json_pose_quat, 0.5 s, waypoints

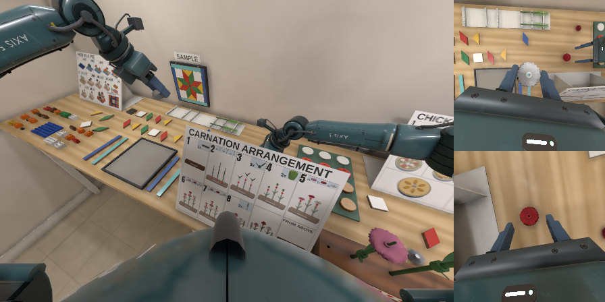R 526 -114 70, 21 45 -87, 91 -42 0, 66. L 567 205 328, 40 -31 -86, -61 -79 0, 46. Base. Head 0 46. Camera 110 0 533, 70 0 -72, 0 -100 0
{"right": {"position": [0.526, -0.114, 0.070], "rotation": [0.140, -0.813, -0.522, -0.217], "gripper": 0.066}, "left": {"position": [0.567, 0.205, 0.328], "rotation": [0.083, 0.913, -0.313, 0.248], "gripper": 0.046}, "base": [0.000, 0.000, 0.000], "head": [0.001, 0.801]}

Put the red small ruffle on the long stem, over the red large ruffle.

{"right": {"position": [0.525, -0.114, 0.066], "rotation": [0.139, -0.810, -0.525, -0.220]}, "left": {"position": [0.557, 0.216, 0.354], "rotation": [0.078, 0.922, -0.288, 0.246], "gripper": 0.040}}
